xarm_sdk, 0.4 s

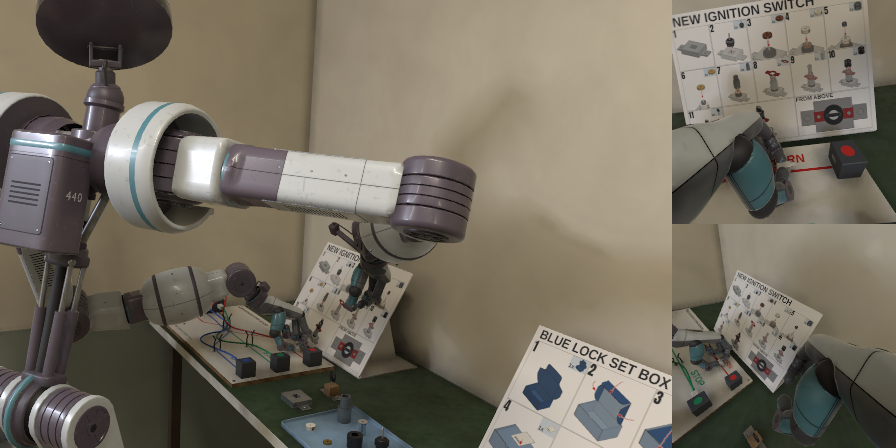R 482 -390 1006, -3 32 -95, 99 -13 -8, 9, tips 24 37 133, 26 79 135, 9 54 93. L 618 -163 814, -13 -38 -92, -94 34 -1, 0, tips 24 -43 133, 27 -69 136, 9 -56 79. Base. Camera -975 -980 1481, 90 41 -17, 42 -91 6
right.set_servo_cartesian([482.2, -390.5, 1005.7, -175.3, -18.1, 80.8])
right.set_gripper_position(68)
right.move_thumb(24.1, 36.9, 132.9)
right.move_index(26.2, 79.1, 134.8)
right.move_middle(8.7, 54.4, 92.8)
left.set_servo_cartesian([617.9, -162.8, 813.9, -179.2, -23.5, -110.5])
left.set_gripper_position(0)
left.move_thumb(24.4, -42.9, 132.5)
left.move_index(27.4, -69.0, 135.8)
left.move_middle(8.7, -55.9, 78.8)
base.move(0.0, 0.0, 0.0)

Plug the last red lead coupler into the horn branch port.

right.set_servo_cartesian([482.1, -390.5, 1005.5, -175.3, -18.1, 80.8])
right.move_thumb(24.2, 36.4, 133.0)
right.move_index(26.2, 78.5, 134.9)
right.move_middle(8.7, 54.9, 92.7)
left.set_servo_cartesian([604.0, -172.5, 814.6, -179.2, -23.8, -115.8])
left.set_gripper_position(1)
left.move_thumb(25.3, -48.3, 130.3)
left.move_index(29.2, -61.8, 132.1)
left.move_middle(8.7, -56.0, 78.7)
base.move(-0.1, -0.1, 0.0)
